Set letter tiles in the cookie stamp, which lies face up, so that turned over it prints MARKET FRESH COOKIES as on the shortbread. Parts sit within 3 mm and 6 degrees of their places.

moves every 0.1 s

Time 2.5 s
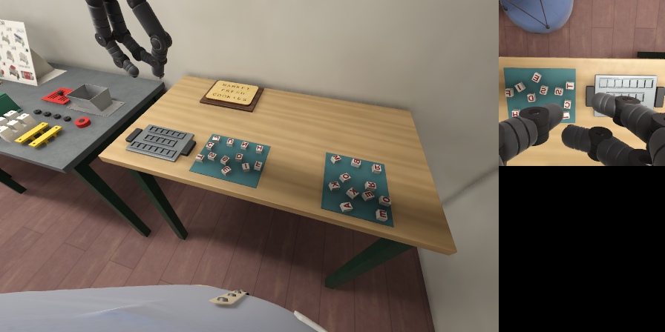C550 R446545359499600500406499534013t500470677i515519678m485491663e547444308

R499483499e500483502
R499480499m500499498e500481502
R500475499e500478501
R500472499e500477499
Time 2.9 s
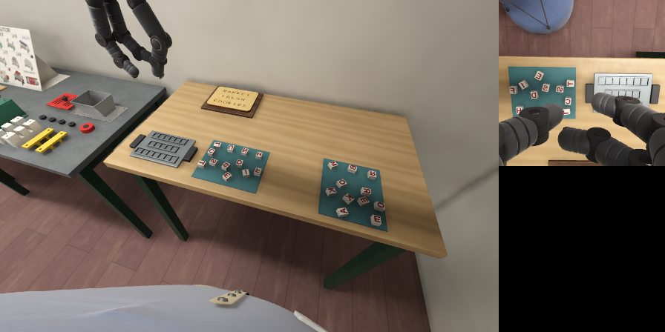C550 R446545359499600500406499534012t500470677i515519678m485489660e547444308

R500473498e500478499
R499476498e500479500
R499477499e500479500
R500478499e500480501
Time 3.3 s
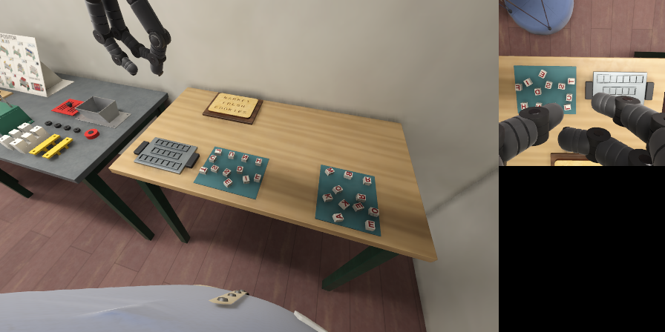C550 R446544359499600500406499534012t500470677i515519678m485489660e547443307

R500479499e500481502
R500479499e500480502
R499477499e500479501
R499477498e500479501
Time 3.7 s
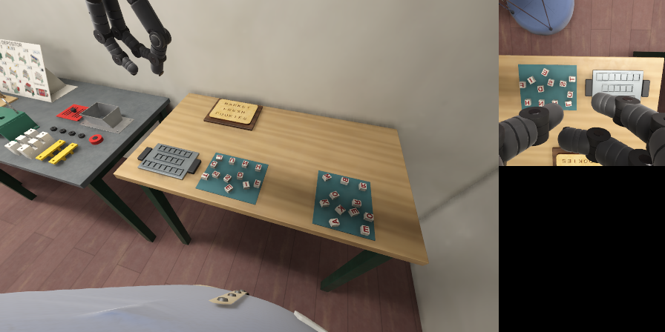C550 R446544359499600500406499534012t500470677i515519678m485489660e547444307

R499479498e500480501
R500480499e500480502
R500478499e500479502
R500476499e500478501
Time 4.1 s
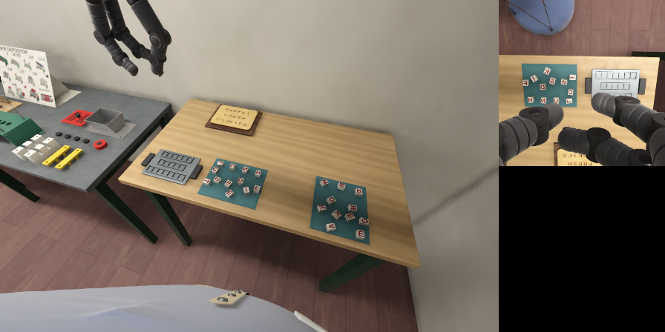C550 R446544359499600500406499534012t500470677i515519678m485489660e547444307

R500475499e500478500
R499477498e500480501
R499478498e500480501
R500478499e500480501
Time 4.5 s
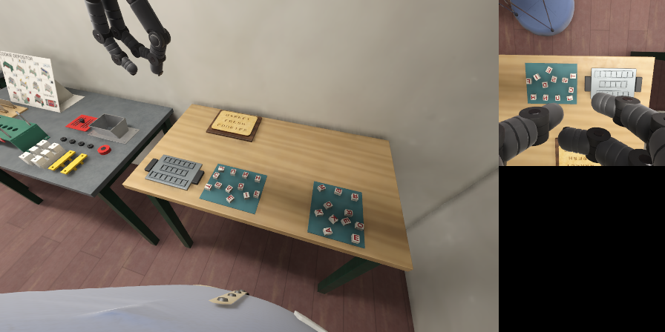C550 R446544359499600500406499534012t500470677i515519678m485489660e547443307

R500479499e501480502
R500479499e500480502
R499477498e500479501
R499477498e500479501
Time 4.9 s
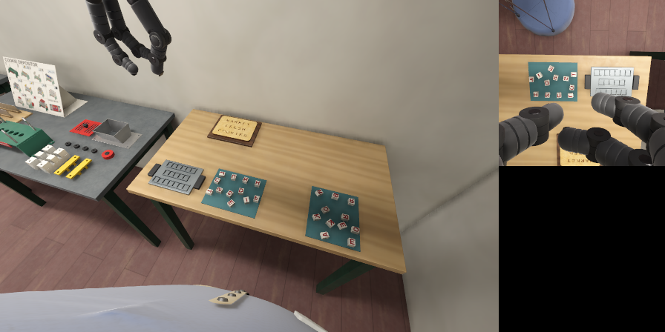C550 R446544359499600500406499534012t500470677i515519678m485489660e547443307

R499478498e500479502
R500477499e500479502
R500477499e501479502
R500481499e501480503
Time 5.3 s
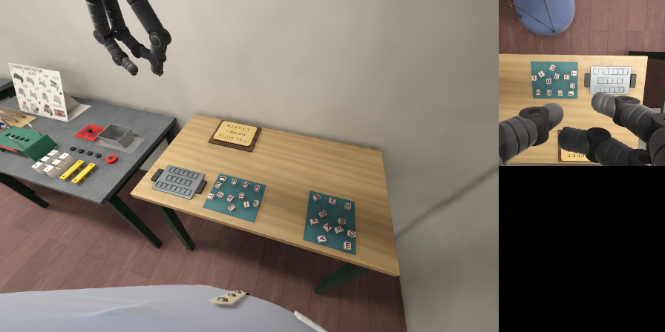C550 R446544359499600500406499534012t500470677i515519678m485489660e547444307

R499486498e501484504
R499490498e500490503
hold
R500497499
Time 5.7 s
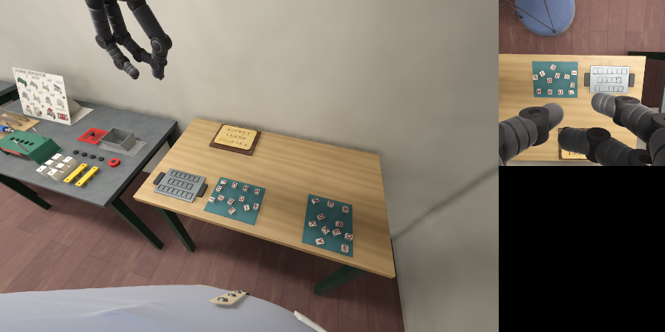C550 R446546359499600500406499534012t500470677i515519678m485489660e547444308

hold
hold
hold
B500501500
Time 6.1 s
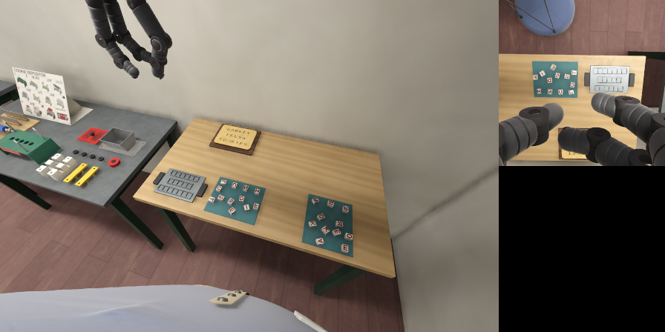C550 R446545359499600500406499534012t500470677i515519678m485489660e547444308

B498506499
B496514497
B494523495
B492531494
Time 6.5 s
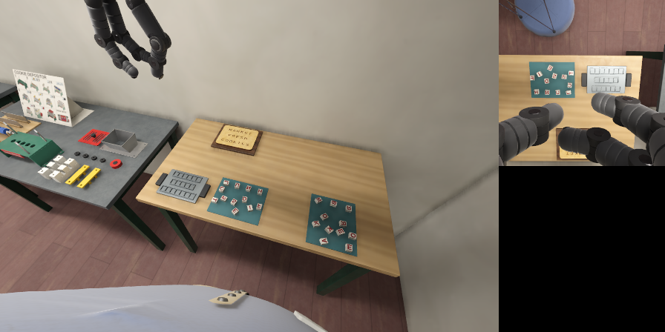C550 R445545359499600500406499534012t500470677i515519678m485489660e546444308

B490539493
B488546491
B487552490
B486557489
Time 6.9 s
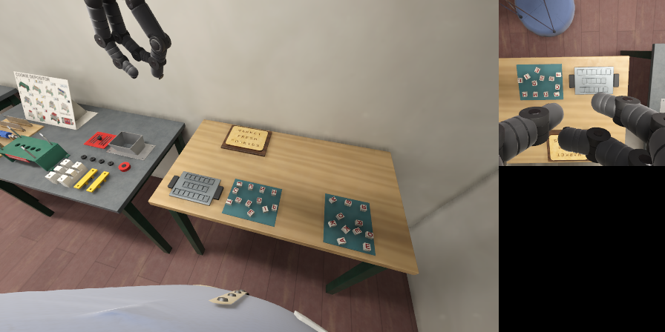C550 R446545359499600500406499534012t500470677i515519678m485489660e546444308

B485561489
B484564488
B483565487
B483566487
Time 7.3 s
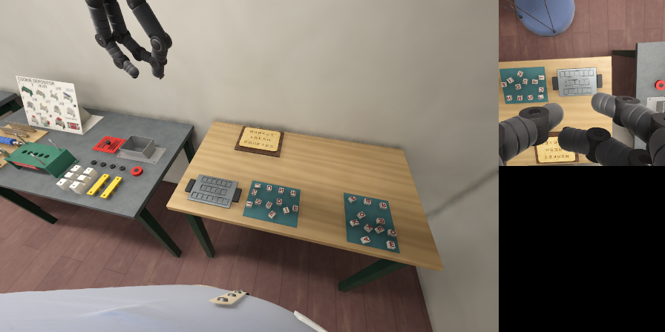C550 R446545359499600500406499534012t500470677i515519678m485489660e550444308

B484565488
B484563488
B485560489
B486556489
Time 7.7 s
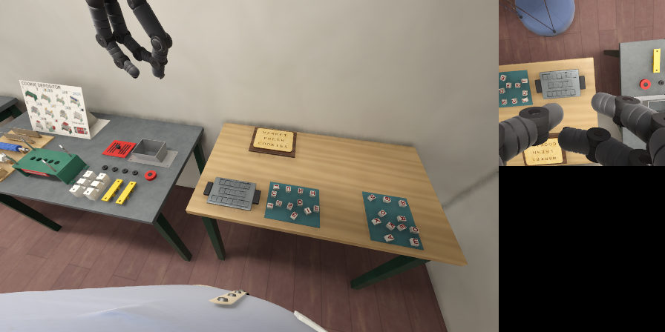C550 R446545360499600500406499534012t500470677i515519678m485489660e550444308

B487551490
B488544492
B490537493
B493529494
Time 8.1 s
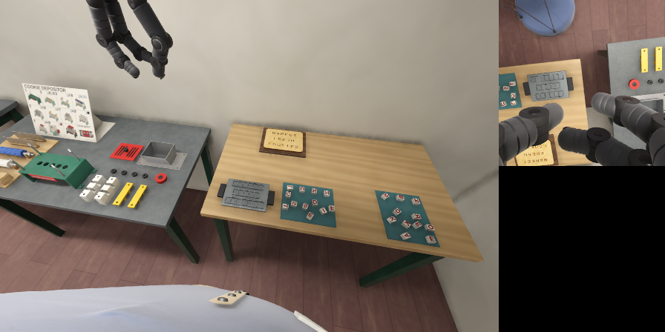C550 R447545359499600500406499534012t500470677i515519678m485489660e550444308

B495521496
B497512498
hold
hold
